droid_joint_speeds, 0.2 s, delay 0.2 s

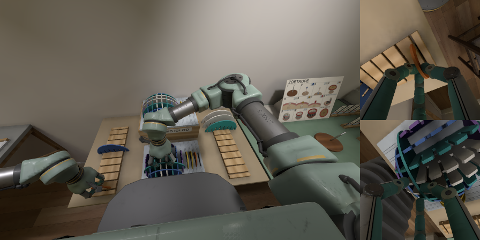R joints 88 5 -108 109 -116 86 -42, 335 46 133, -13 -1 -99, 51 -86 -6, 30, tips 0 -30 147, 8 5 146, -26 15 147. L joints 85 75 -124 136 -143 78 -133, 275 348 81, 0 1 -100, -100 0 0, 0, tips 0 10 146, 5 -4 145, -5 -4 145. Torso joints 450. Base. Camera 103 -6 683, 65 -8 -75, -11 -99 0

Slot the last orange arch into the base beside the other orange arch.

[0.15, 0.49, -0.10, 0.04, 0.09, -0.04, -0.47, 0.78, 0.000, 0.000, 0.000, 0.000, 0.000, 0.000, 0.000, 0.000, 0.000, 0.35, -0.57, 0.40, -0.03, 0.53, 0.47, 0.77, 0.69, 0.000, 0.000, 0.000, 0.000, 0.000, 0.000, 0.000, 0.000, 0.000, -0.006, 0.000, 0.000, 0.00]
